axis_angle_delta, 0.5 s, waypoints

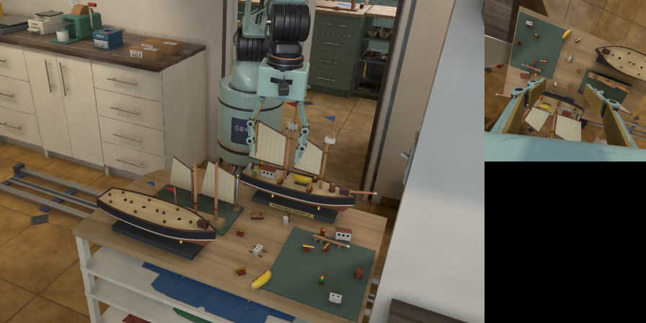R 768 167 1090, -1 -1 -100, -5 -100 1, 104. Base. Camera 1814 217 1635, -87 -12 -49, -16 99 4

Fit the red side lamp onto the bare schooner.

position: -2.0 13.3 -14.0; rotation: 0.04 -0.07 -1.00 9.9; gripper: 3.0
